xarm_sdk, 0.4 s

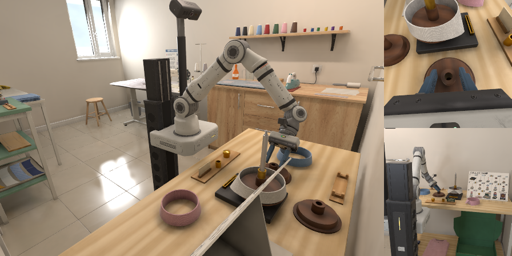R 595 -124 62, -10 -70 -70, -99 13 1, 47. Base. Camera 774 -897 500, -56 74 -36, 80 59 -3
arm.set_servo_cartesian([595.5, -123.5, 61.6, 178.9, -45.3, -96.9])
arm.set_gripper_position(364)
base.move(0.0, 0.0, 0.0)

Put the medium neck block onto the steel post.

arm.set_servo_cartesian([595.3, -123.9, 43.3, 178.9, -45.2, -96.9])
base.move(0.2, 0.0, 0.0)
